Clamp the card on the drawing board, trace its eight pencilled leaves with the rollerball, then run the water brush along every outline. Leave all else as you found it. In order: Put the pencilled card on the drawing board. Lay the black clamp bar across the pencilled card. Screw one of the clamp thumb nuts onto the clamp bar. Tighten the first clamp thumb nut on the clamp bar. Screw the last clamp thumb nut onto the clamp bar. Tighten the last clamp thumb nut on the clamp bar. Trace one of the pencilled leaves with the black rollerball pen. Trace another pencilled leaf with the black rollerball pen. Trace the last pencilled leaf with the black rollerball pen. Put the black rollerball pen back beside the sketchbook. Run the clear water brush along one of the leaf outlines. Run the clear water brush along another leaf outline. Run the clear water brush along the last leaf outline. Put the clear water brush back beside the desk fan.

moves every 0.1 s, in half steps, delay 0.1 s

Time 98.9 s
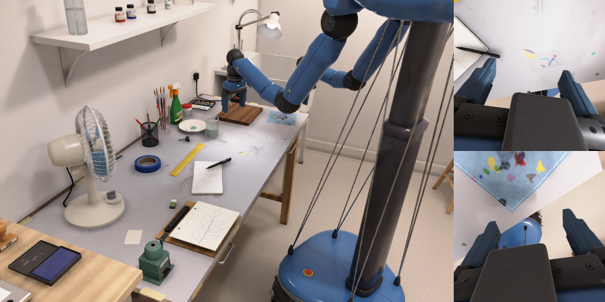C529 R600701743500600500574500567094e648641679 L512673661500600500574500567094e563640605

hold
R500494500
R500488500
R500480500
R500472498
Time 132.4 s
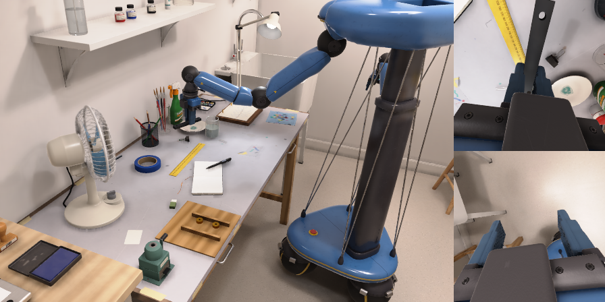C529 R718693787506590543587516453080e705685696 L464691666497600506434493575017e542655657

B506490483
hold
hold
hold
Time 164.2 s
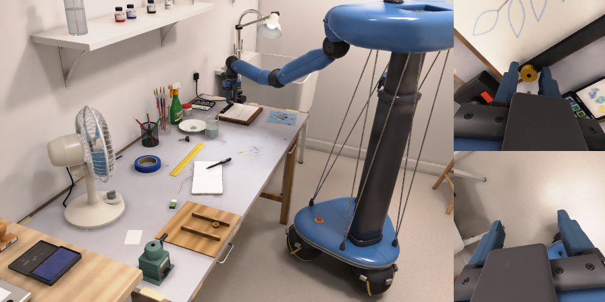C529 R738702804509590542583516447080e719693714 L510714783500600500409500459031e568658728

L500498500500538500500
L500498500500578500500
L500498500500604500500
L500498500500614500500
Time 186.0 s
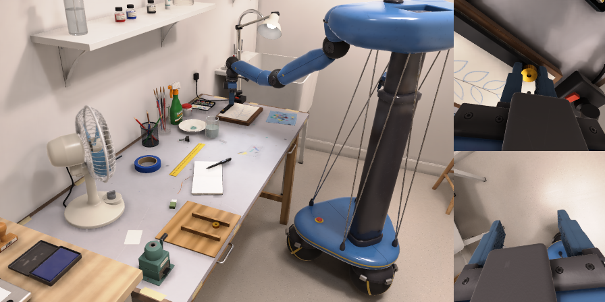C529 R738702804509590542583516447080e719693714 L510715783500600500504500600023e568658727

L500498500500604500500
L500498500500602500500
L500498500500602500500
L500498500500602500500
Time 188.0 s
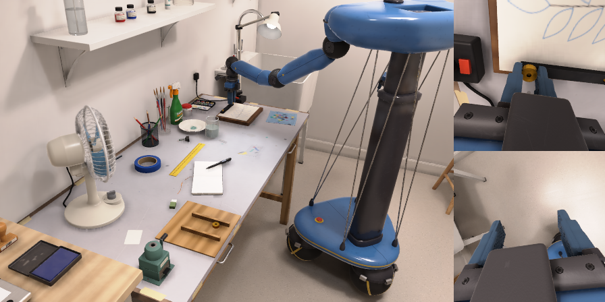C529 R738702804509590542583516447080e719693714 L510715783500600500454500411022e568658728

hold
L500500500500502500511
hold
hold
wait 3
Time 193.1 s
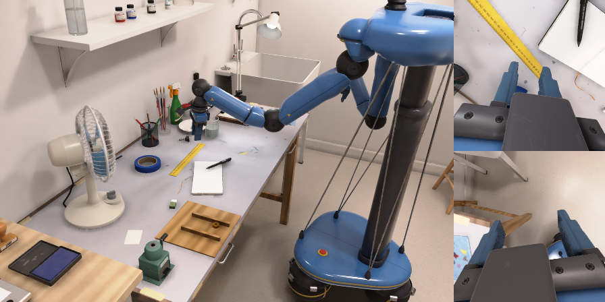C529 R655702775486590541599516497080e685693688 L472694628488599510540514409033e552664615

L512506436520430501500
L512506436520430497500
L512504434520430495500
L512506434520428495500
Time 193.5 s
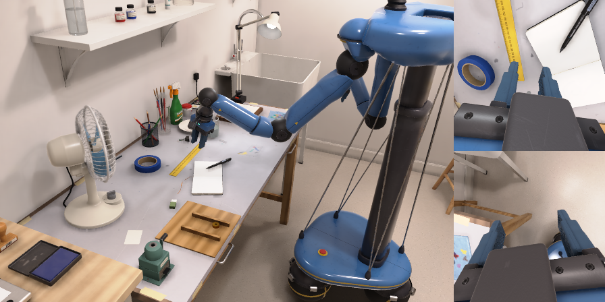C529 R655702775486590541599516497080e685693688 L475695614480597516580526445033e559671606

L514506434520428493500
L514506434520430489500
L514508434520430489500
L514508434520430489500
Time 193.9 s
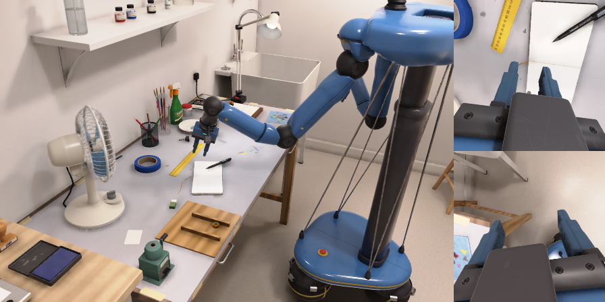C529 R655702775486590541599516497080e685693688 L478696599476595519597525499033e563674599

L516508431520430487500
L516510431520430485500
L516512431518430483500
L516512431516430484500
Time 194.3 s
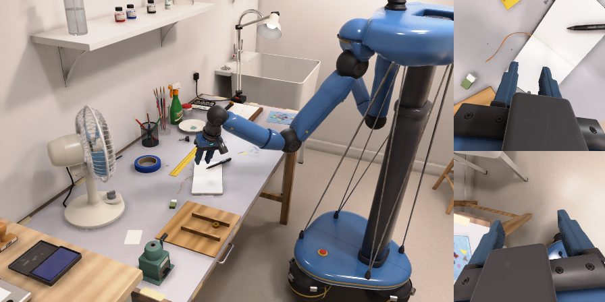C529 R655702775486590541599516497080e685693688 L481699584474595520584512553033e566676592

L516510431513430482500
L516508433511430480500
L516508433509430480500
L516508431507428482500
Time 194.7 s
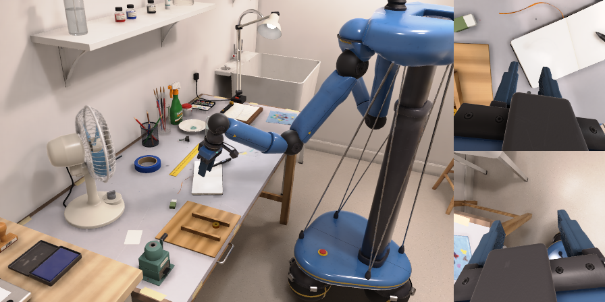C529 R655702775486590541599516497080e685693688 L485701569478596517545495589033e567675587

L516508429505428482500
L518510431503430480500
L518510431501430480500
L518510431499428480500
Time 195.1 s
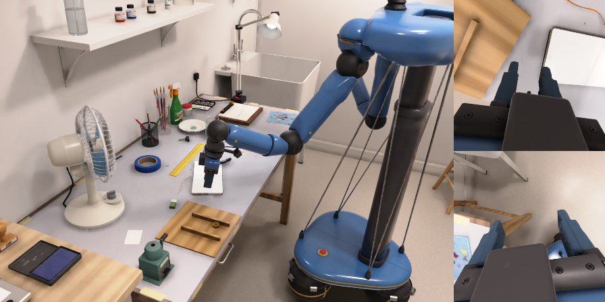C529 R655702775486590541599516497080e685693688 L489703553485598511491488599033e565672581

L518510431497428482500
L518510431496428484500
L518508431496428486500
L518508429496430490500
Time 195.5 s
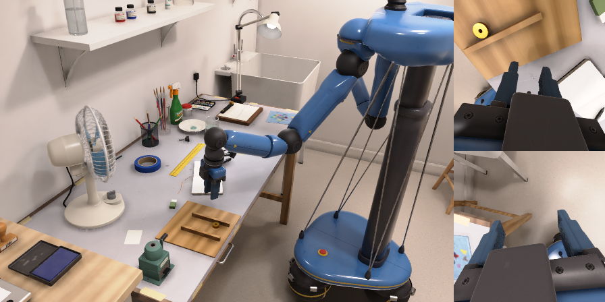C529 R655702775486590541599516497080e685693688 L493706538495600503439494579033e563668575

L516508427496432492500
L516508431498444494500
L514506438498460498500
L511506454498476500500
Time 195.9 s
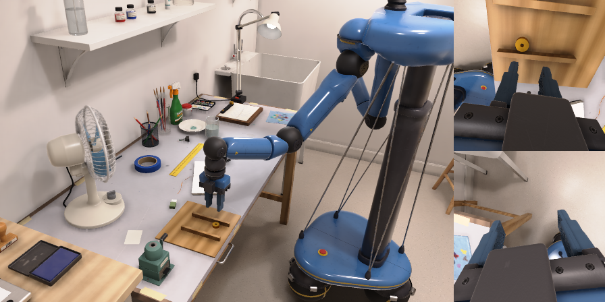C529 R655702775486590541599516497080e685693688 L496708522500600500410500543033e561662568

L507504472500490500500
L504502488500496500500
hold
hold
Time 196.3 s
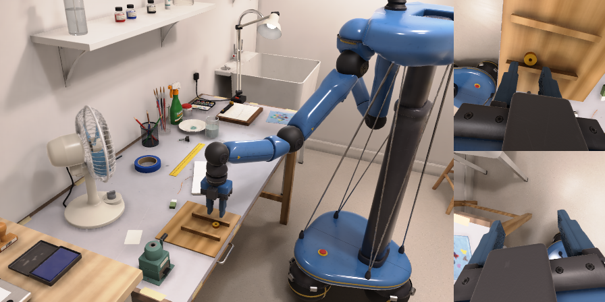C529 R655702775486590541599516497080e685693688 L498709517500600500406500535033e561659564

hold
L500508500
L498518500
L496530500
L496538498
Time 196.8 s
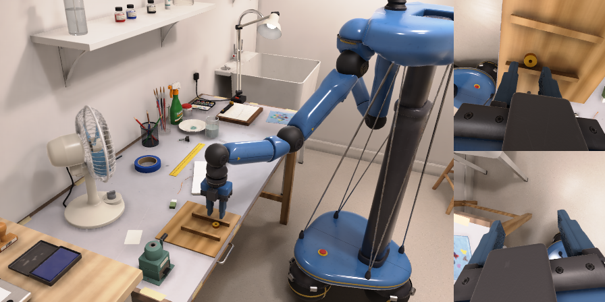C529 R655702775486590541599516497080e685693688 L498711517500600500406500535033e561660564

L498540498
L498536498
L498528500
L500518500
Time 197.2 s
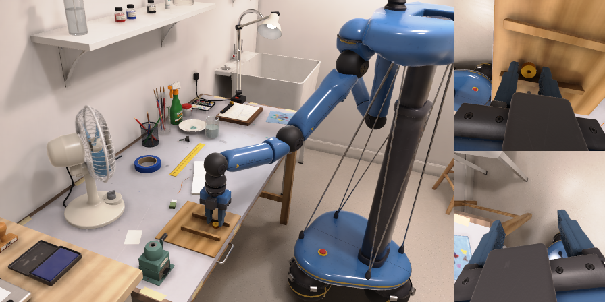C529 R655702775486590541599516497080e685693688 L497719517500600500406500535033e561659564

L500510500
L500506500
hold
L500500500
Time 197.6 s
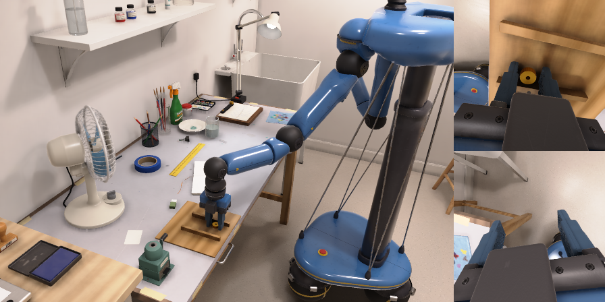C529 R655702775486590541599516497080e685693688 L497722517500600500406500535033e561659564

L500500500500500500467
hold
hold
hold
hold
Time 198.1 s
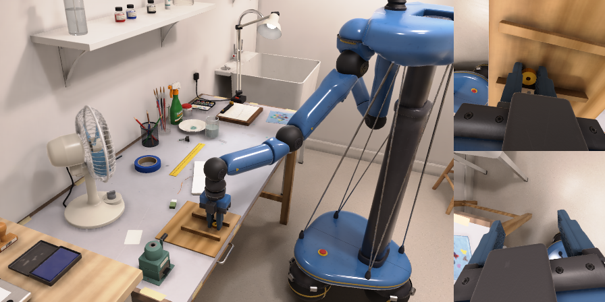C529 R655702775486590541599516497080e685693688 L497722517500600500406500535022e561659564

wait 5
L502498498
hold
hold
hold
L500492500
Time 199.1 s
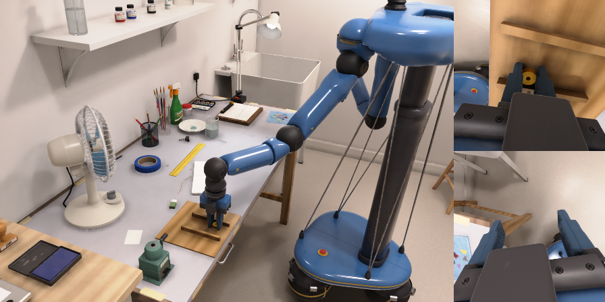C529 R655702775486590541599516497080e685693688 L497722516500600500407500535022e561659564

L500480500500500502500
L500462500502500504500
L500444502504500504500
L498426502506500506500
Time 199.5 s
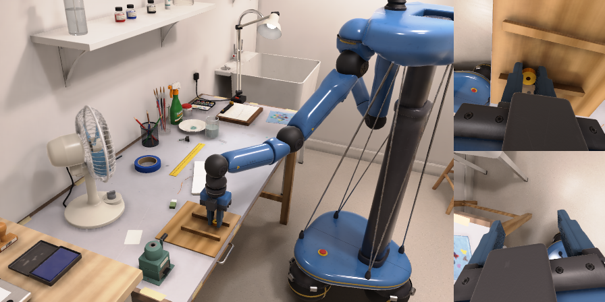C529 R655702775486590541599516497080e685693688 L497718516499600500407499535022e562660564

L498414502508500510500
L498416502508500510500
L498426502506500508500
L498446502506500506500
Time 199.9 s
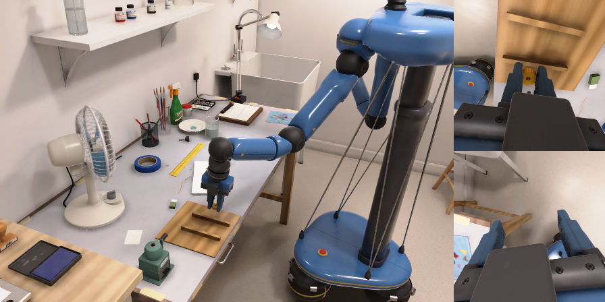C529 R655702775486590541599516497080e685693688 L496700517492600505407491535022e562659562

L500468500504500504500
L500486500
hold
hold
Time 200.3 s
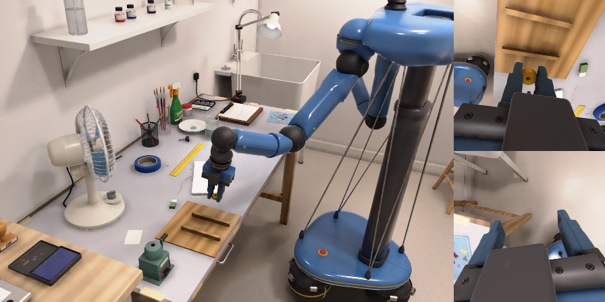C529 R655702775486590541599516497080e685693688 L496692517489599508407487535022e562657560

hold
hold
B502497497
B507487487
B513474473
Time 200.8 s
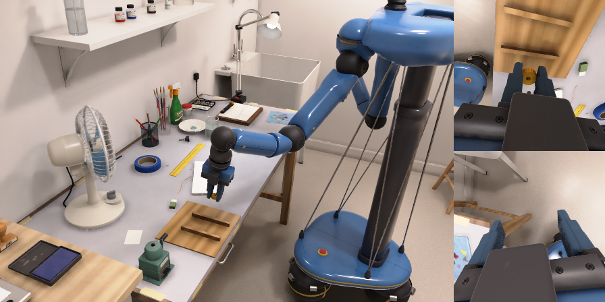C529 R656701776486590542599516497080e685693689 L495693519489599509407487535022e562657561

B519461460
B524453452
B526449448
B524450449
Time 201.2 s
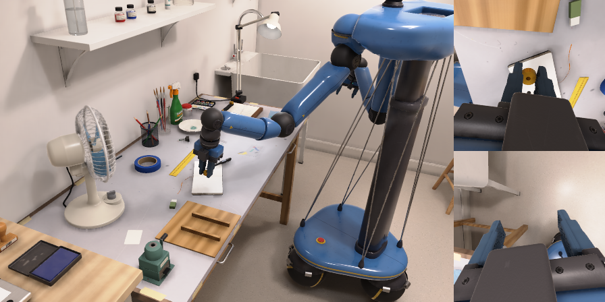C529 R678702796492590543597516484080e694693703 L485692562490599510413487547022e557657590

B521455454
B517465464
B511478476
B504491489
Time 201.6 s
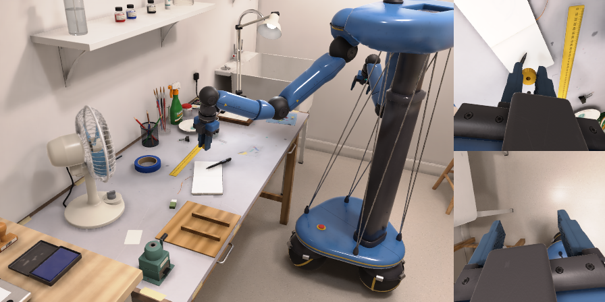C529 R703702814497590543594517472080e708693721 L482692606491599510420487558022e557657628

hold
hold
hold
hold
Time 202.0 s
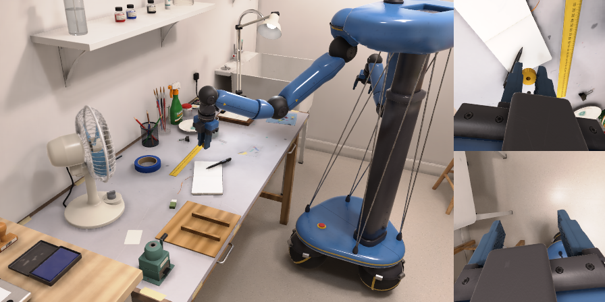C529 R704701813498590544594516471080e710693722 L481693607492599511420487559022e557657632

hold
hold
hold
hold
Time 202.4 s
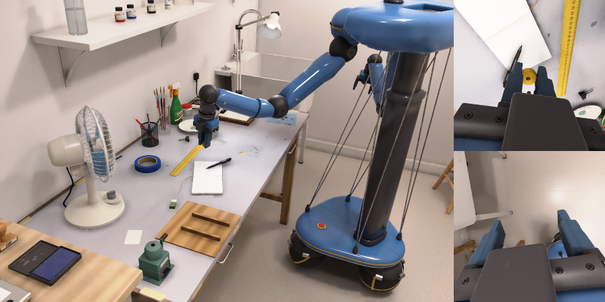C529 R705702814498590543594516471080e710693722 L482692609492599511420487559022e557657632

hold
L500498506504500502500
L500496516506498506500
L503498532512496510500
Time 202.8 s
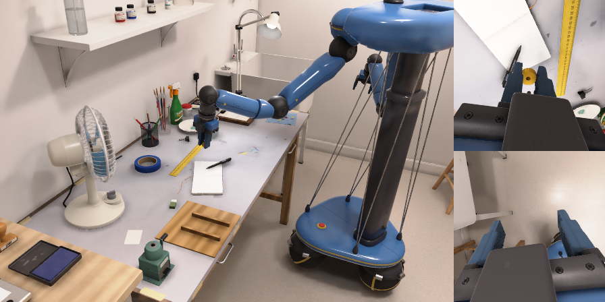C529 R705702814498590543594516471080e710693722 L482692609491599513420485558022e557657632

L503500548518494511500
L504500566522488511500
L507502584524482511500
L509506598522478507500
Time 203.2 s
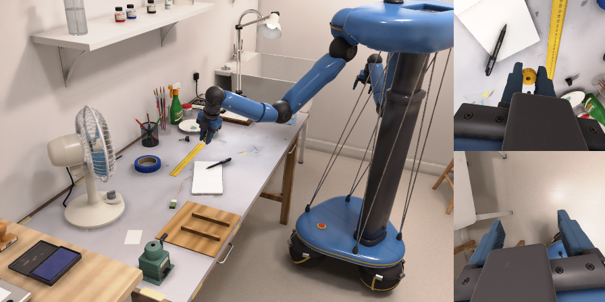C529 R705702814498590543594516471080e710693722 L482692622481595525418470549022e562664635

L511506604520476501500
L513508606516476498500
L513510604514476494500
L513512604512474492500
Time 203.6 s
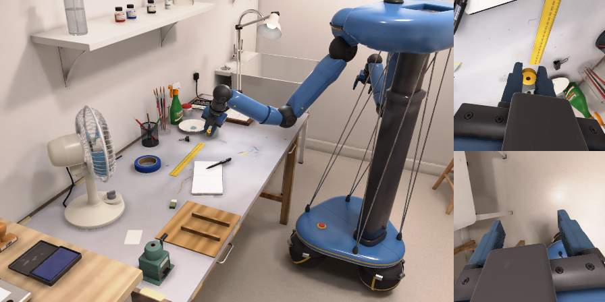C529 R705702814498590543594516471080e710693722 L485694645475591533411465529022e569673644

L513510604510474492500
L515502604510476494500
L513492602512476494500
L513482600514476494500
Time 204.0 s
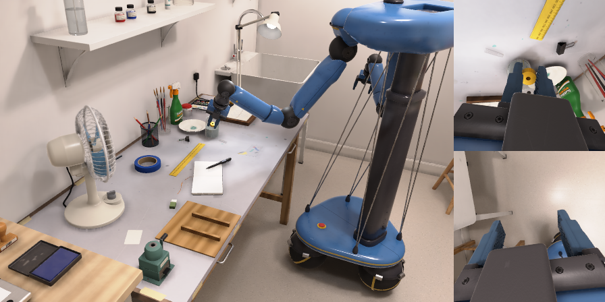C529 R705702814498590543594516471080e710693722 L488695668473590535406468508022e574678654

L513476600512476494500
L513478600510476492500
L513484598506476488500
L515496596500476484500
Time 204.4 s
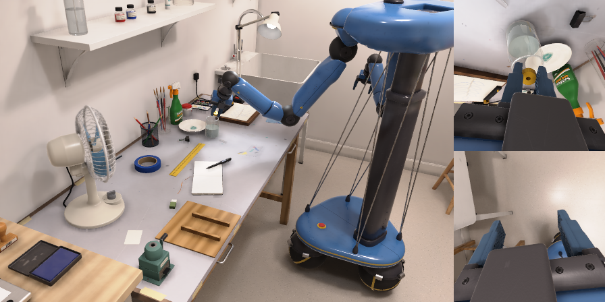C529 R705702814498590543594516471080e710693722 L490691690472589537404474488022e576680663

L515508592493478482500
L515526586489478480500
L514540580485478478500
L514546574481480479500
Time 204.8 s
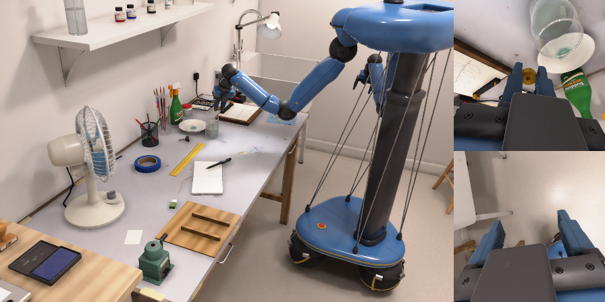C529 R705702814498590543594516471080e710693722 L494695710479594527405487472022e574678674

L516546572481480479500
L516538574481478481500
L514528578481478483500
L515518586484478484500
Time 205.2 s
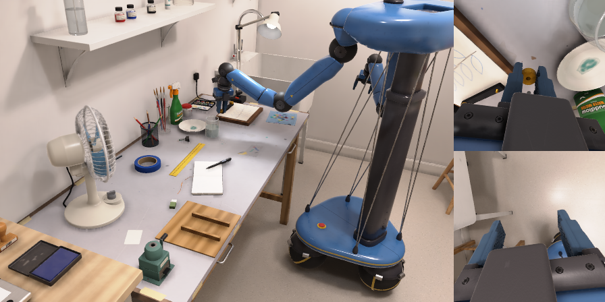C529 R705702814498590543594516471080e710693722 L497704726492599510409497458022e570672686

L517512590488478488500
L515510586492482492500
L512510574496488496500
L508510552500492500500
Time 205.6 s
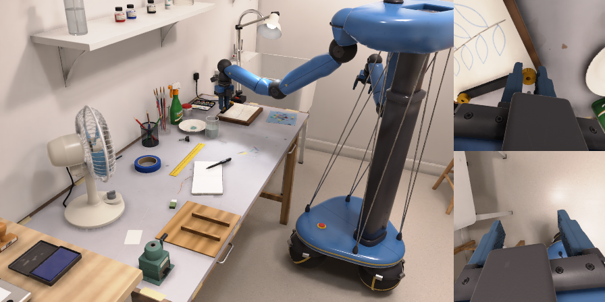C529 R705702814498590543594516471080e710693722 L500708745500600500416500445022e566662699

L505508530
L502504514
L500500504
hold
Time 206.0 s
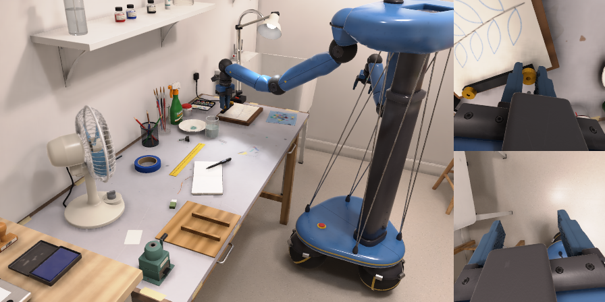C529 R705702814498590543594516471080e710693722 L501709751499600500418500443022e565658704

hold
L500500500
L498502502
L498504506
L496506508
L496508508
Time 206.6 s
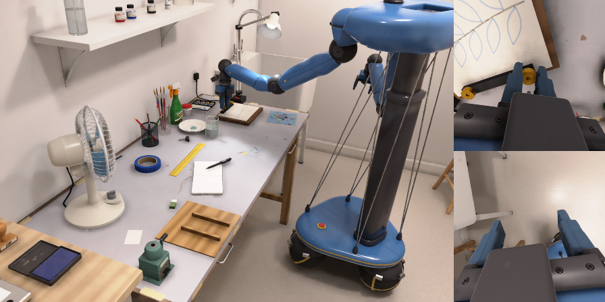C529 R705702814498590543594516471080e710693722 L501710752500600500418500443022e565657704

L496510508
L496510508
L496506504
L498506502
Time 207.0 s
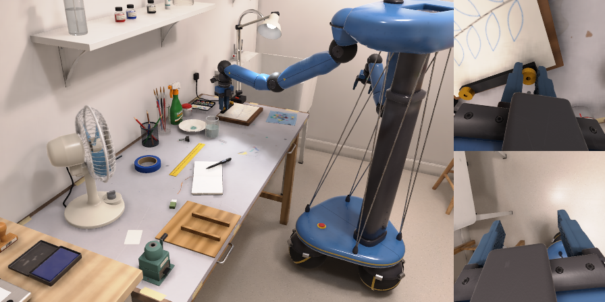C529 R705702814498590543594516471080e710693722 L500712754500600500418500443022e564655706

L500506500
L500504500
L500502500
L500502500
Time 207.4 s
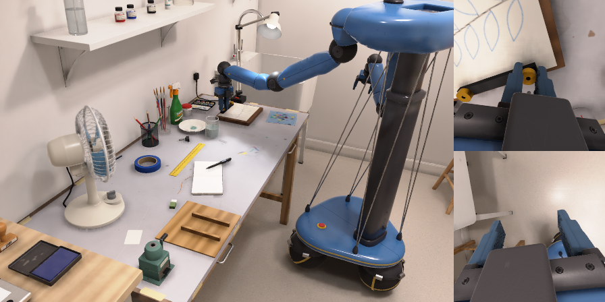C529 R705702814498590543594516471080e710693722 L499714754500600500418500443022e564655706

L500502500500504500500
L498502500500524500500
L498502498500550500500
L496502498500580500500
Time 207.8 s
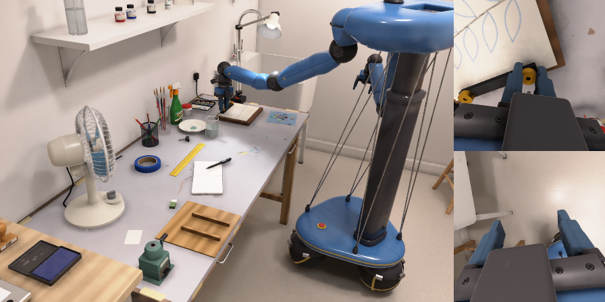C529 R705702814498590543594516471080e710693722 L499714754500600500414500450022e563654706

L496502500500604500500
L494502500500612500500
L494502502500614500500
L496502502500614500500
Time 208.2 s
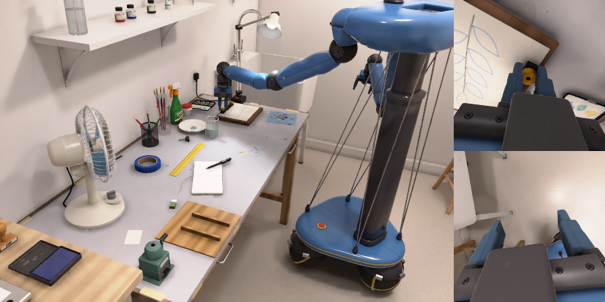C529 R705702814498590543594516471080e710693722 L498714754500600500402500519022e563653706

L496502504500614500500
L498502504500616500500
L498502504500616500500
L500502504500614500500
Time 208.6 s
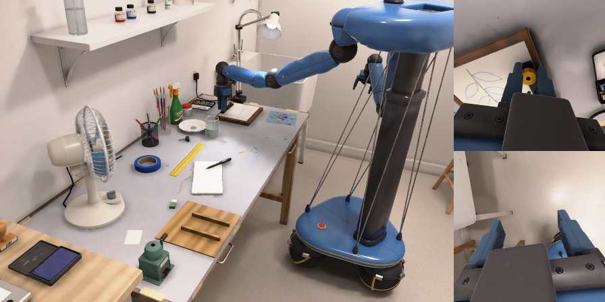C529 R705702814498590543594516471080e710693722 L497714754500600500452500588022e562651707

L500502506500614500500
L502502504500616500500
L504502504500616500500
L504502504500614500500
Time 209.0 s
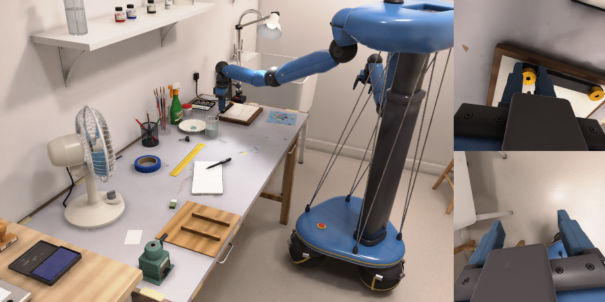C529 R705702814498590543594516471080e710693722 L497714756500600500537500593022e561649708

L504502502500614500500
L506502502500614500500
L506502500500614500500
L506502500500614500500
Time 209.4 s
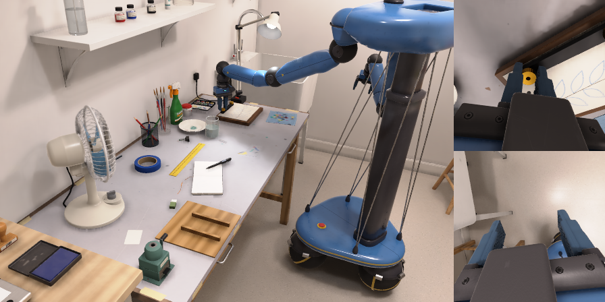C529 R705702814498590543594516471080e710693722 L498714757500600500595500532022e562650708

L506502498500616500500
L506502496500616500500
L504502496500614500500
L504502494500614500500
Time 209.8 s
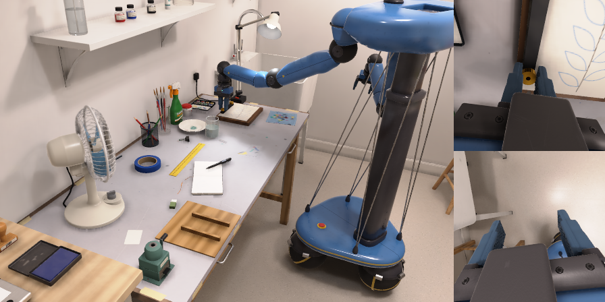C529 R705702814498590543594516471080e710693722 L499714756500600500585500447022e563652708

L502502494500614500500
L502502494500614500500
L500502494500612500500
L500502494500590500500
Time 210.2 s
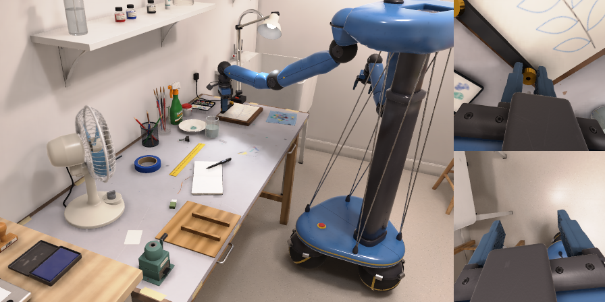C529 R705702814498590543594516471080e710693722 L500714755500600500515500401022e564653707

L498502496500564500500
L498502498500534500500
L500502498500512500500
hold
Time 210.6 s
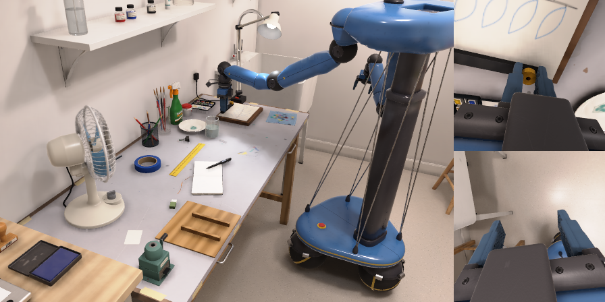C529 R705702814498590543594516471080e710693722 L500714755500600500465500406022e564654707

hold
L500500500500500500500
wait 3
L500500500500500500512
hold
hold
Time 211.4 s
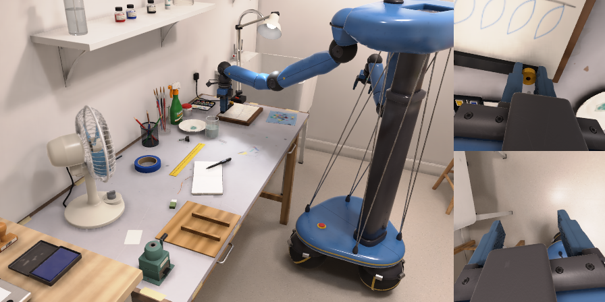C529 R705702814498590543594516471080e710693722 L500714755500600500463500407022e564654707

hold
L500498500500498500500
L496498502500478500500
L490498504500452500500
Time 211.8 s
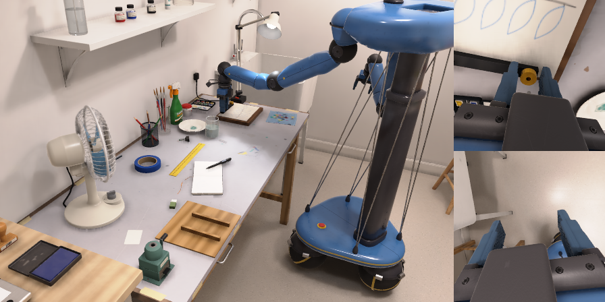C529 R705702814498590543594516471080e710693722 L500714755500600500463500407034e564654707

L492500502500424500500
L498500500500400500500
L500498500500388500500
L500498500500386500500
